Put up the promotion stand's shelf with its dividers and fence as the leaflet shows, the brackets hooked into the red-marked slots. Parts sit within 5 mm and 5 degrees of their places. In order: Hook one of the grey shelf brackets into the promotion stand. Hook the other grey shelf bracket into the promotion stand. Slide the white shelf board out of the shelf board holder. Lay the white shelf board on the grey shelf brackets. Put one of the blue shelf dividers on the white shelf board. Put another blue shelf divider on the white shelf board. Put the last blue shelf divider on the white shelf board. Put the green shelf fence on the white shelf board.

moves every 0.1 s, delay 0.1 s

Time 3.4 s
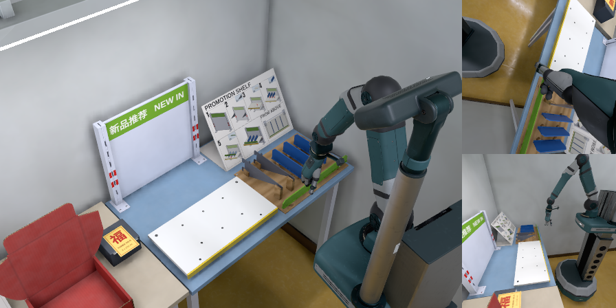C542 R587813568550579535425560472000t564596580i522561592m505562596e599681519

R516535493493476495500
R512527494495482497500
R508518496496488498500
R504510497497493499500
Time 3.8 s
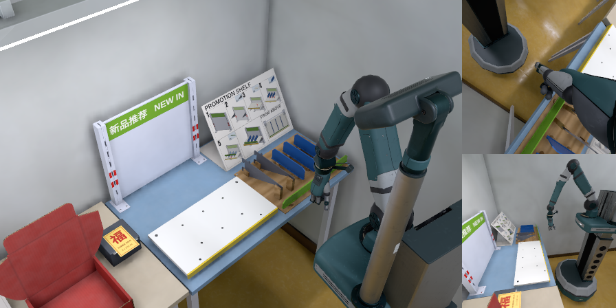C542 R592826566543579543441561447000t564596580i522561592m505562596e597686527

hold
hold
Rt502499500
Rt503492504
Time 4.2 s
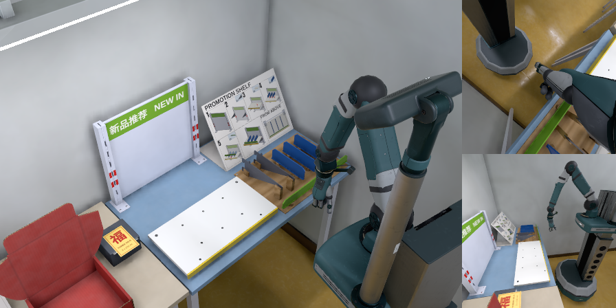C542 R593828565541580543445560442000t564596580i522561592m505562596e597688529

Rt501493504
Rt514483507
Rt521477506
Rt521476505
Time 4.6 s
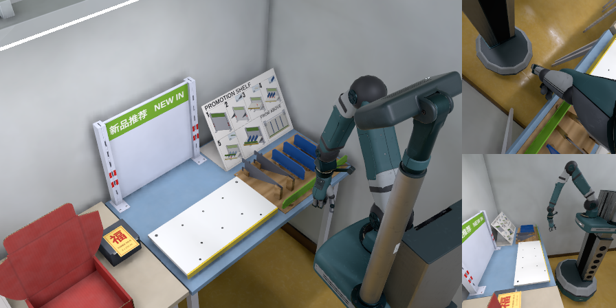C542 R593828565542580543445560442000t572585586i522561592m505562596e597688529

Rt514478504
Rt510480503
Rt509480502
Rt508480502
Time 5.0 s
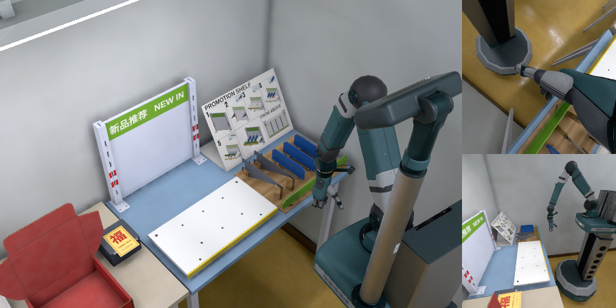C542 R593828565542580543445560442000t591558591i522561592m505562596e597688529

Rt505480502
Rt502481503
Rt498484506
Rt498487503 B500500501
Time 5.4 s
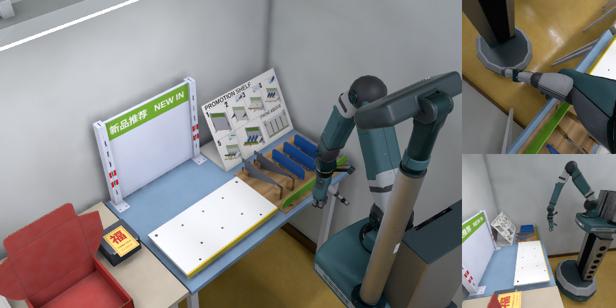C542 R593828565542580543445560442014t596532595i522561592m505562596e597688529

Rt498486503 B500500508
Rt495481504 B500500523
Rt495476502 B500500540
Rt495479501 B500500554
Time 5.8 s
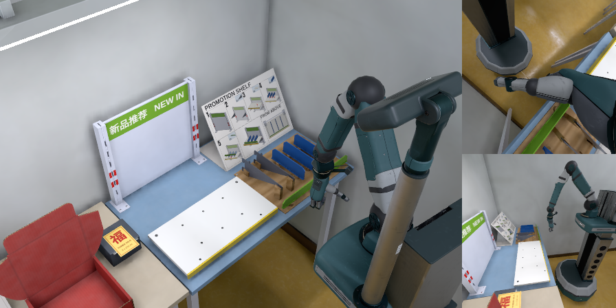C542 R589828564540580545447560440030t593516600i522561592m505562596e595688528

Rt495485501 B500500564
R499500500t496492502 B500500571
Rt494496504 B500500573
Rt487497509 B500500571
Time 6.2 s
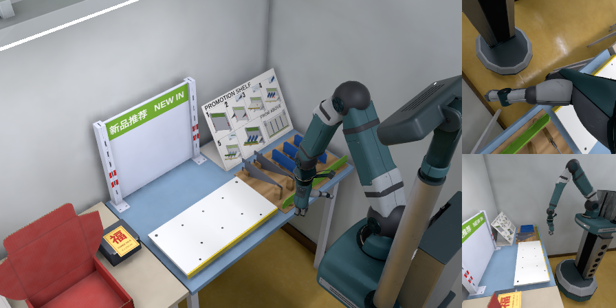C542 R571828556531580552460560431049t587498602i522561592m505562596e584688523

Rt484497510 B500500565
Rt481496510 B500500554
R501500500t481497509 B500500540
Rt480498508 B500500524
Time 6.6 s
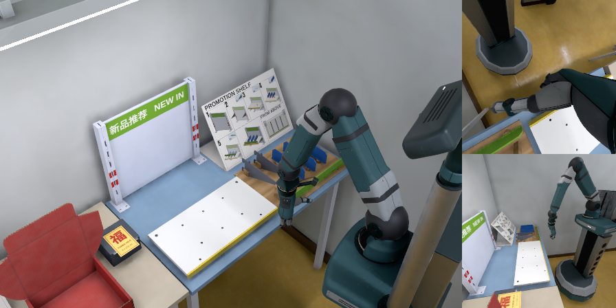C542 R556828545521580556472560425053t568494613i522561592m505562596e574688514

R501500501t481499507 B502500508
Rt480499505 B509500494
Rt479500504 B519500484
Rt480501503 B532499476
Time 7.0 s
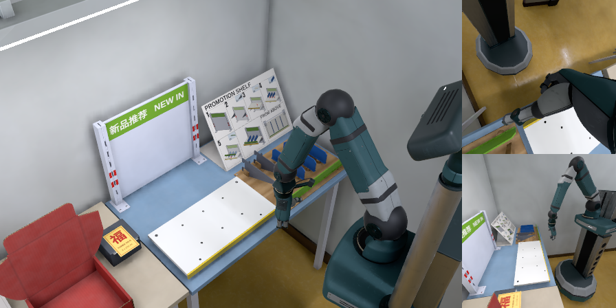C542 R553828547520580557473560425055t541492622i522561592m505562596e570688515

R499501502500500500500t480501502 B543499469
Rt481501501 B552498463
B559498458
B565497454
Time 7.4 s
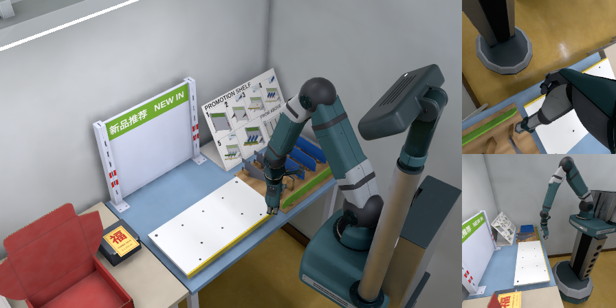C542 R546828563525580555466560428053t519493624i522561592m505562596e563688527

B568497452
B569497451
R501500500 B567497453
B564497455
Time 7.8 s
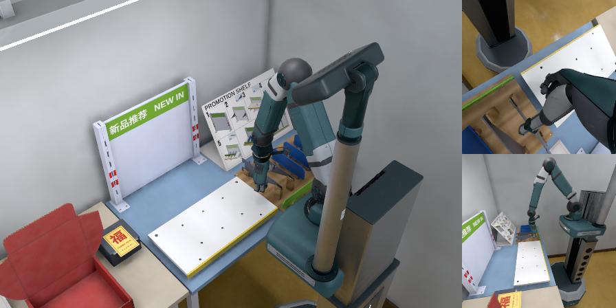C542 R537828589533580551457560433053t515494624i522561592m505562596e549688551

B558498459
B550498465
B540499471
B529499479
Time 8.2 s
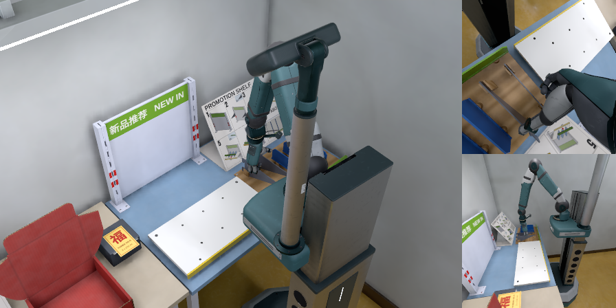C542 R534829614539580546449560439053t515494624i522561592m505562596e540688577

B517499488
R500499499
R500499498
hold
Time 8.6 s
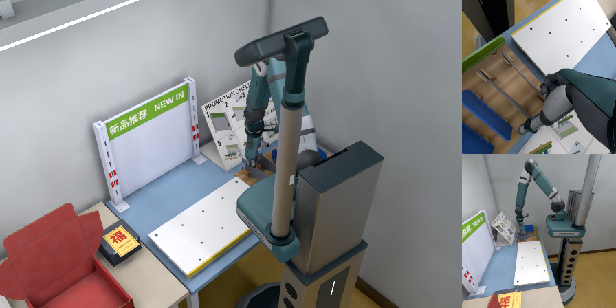C542 R533828618540580545447560440053t515494624i522561592m505562596e538688582

hold
hold
hold
Rt500503500 B500500500
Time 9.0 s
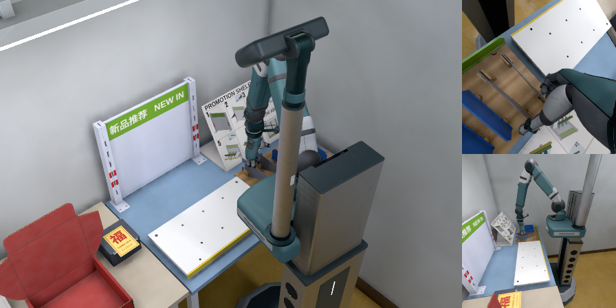C542 R533828618540580545447560440053t515494624i522561592m505562596e538688581

Rt500514500
Rt499524502
Rt498531503
Rt500531500
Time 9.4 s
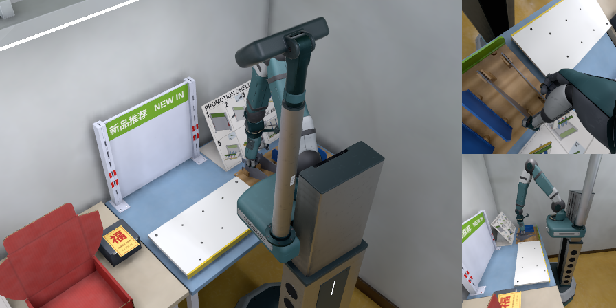C542 R533828618540580545447560440037t514510626i522561592m505562596e538688581

Rt501523499
Rt501511499
Rt500502500
Rt500500501
